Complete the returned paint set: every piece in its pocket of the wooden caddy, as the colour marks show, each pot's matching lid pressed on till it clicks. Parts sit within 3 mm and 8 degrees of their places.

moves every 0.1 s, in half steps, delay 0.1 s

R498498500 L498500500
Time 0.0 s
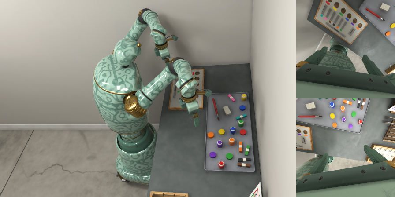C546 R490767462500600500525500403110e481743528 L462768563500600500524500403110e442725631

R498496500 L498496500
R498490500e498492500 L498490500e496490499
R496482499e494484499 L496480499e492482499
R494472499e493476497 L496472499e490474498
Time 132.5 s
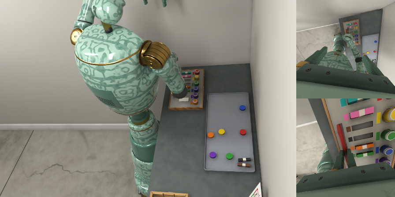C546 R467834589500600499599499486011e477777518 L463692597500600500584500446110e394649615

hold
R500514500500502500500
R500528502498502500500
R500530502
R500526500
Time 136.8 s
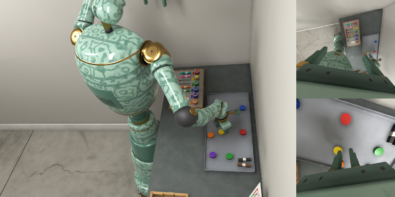C546 R530833481512599504534500406022e483735436 L463692597500600500584500446110e394649615

R560512387499532496500e461558525
R554514398500528498500e496536522
R548514409500526498500
R540514428499522496500
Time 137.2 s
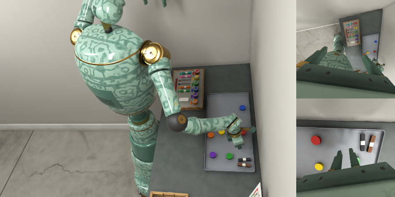C546 R545835455515599502509501400022e475744440 L463692596500600500584500446110e394649615

R530514449498516498500
R518516467498510498500
R510516481
R503514493498502500500
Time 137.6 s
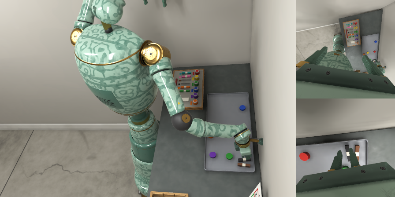C546 R552837443517599500497501400022e480746443 L463691596500600500584500446110e394649615

R500510498
hold
R500502502
hold
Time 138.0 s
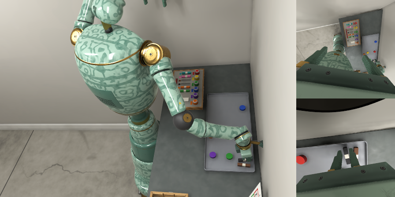C546 R552840441517598499496500400022e481748444 L463692596500600500584500446110e394649615

hold
hold
R500508502
R500516502
R500518502
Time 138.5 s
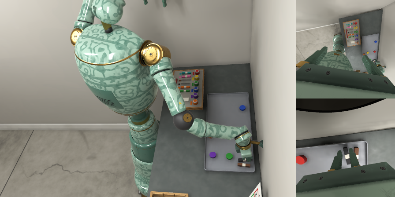C546 R553841441517598499496500400022e481748444 L463691596500600500584500446110e394649615

R498516500
R498510500
R500504500
hold
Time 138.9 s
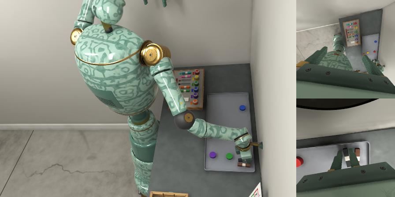C546 R552844441517598499496500400022e482750446 L463692596500600500584500446110e394649615

hold
R500500500500498500485
hold
hold
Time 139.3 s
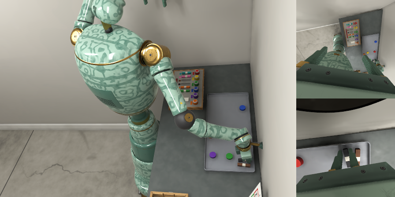C546 R553845442517598499496500400013e482750446 L463692596500600500584500446110e394649615

hold
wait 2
R498494500
R498488500
R500480500
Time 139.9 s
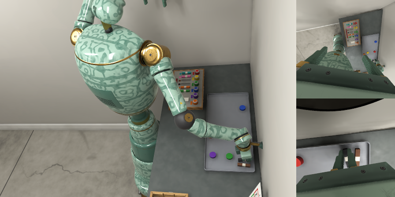C546 R552844442517598499497500400013e482750446 L463692596500600500584500446110e394649615

R500474502
R493464517
R483456536502502500500
R474458560
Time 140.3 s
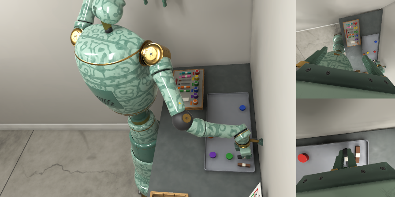C546 R552839443517598499497499400013e480747443 L463692596500600500584500446110e394649615

R467466579
R459474598500502500500
R455478612e473512503
R452482617502502502500e477522512
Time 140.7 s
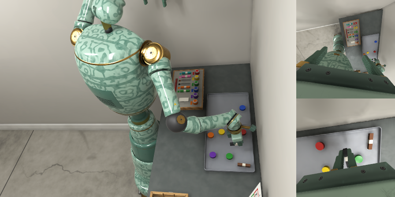C546 R544831461518598499495500400013e474744439 L463692596500600500584500446110e394649615

R452486617502502502500
R452490615500502500500
R452492615500502500500
R452494617502502500500
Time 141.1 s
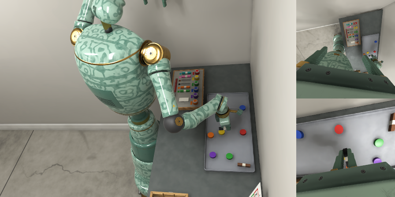C546 R534828486518598498493499400013e470750443 L463692596500600500584500446110e394649615

R452496617502502500500
R452498615
R452498613500502500500
R452500615500504502500
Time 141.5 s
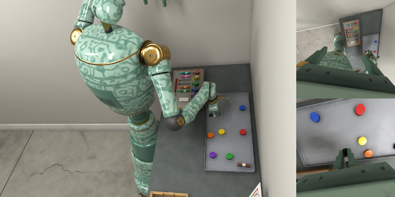C546 R524827510519598498492500400013e469760452 L463692596500600500584500446110e394649615

R452500617
R452500617502502500500
R452502615
R452502613502502500500
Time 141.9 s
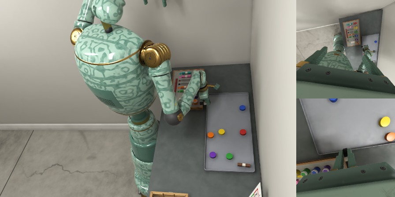C546 R514827534519598498489500401013e467772470 L463692597500600500584500446110e394649615

R452502613
R452502613500502500500
R452504615e485518603
R452504617500502500500e489510600
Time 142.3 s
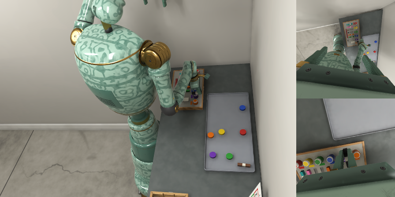C546 R504828558519598498488500401013e462779491 L463692596500600500584500446110e394649615

R452504613e490502598
R457504602502502500500e492496588
R460504592e506494574
R468506573502502500500e520492557
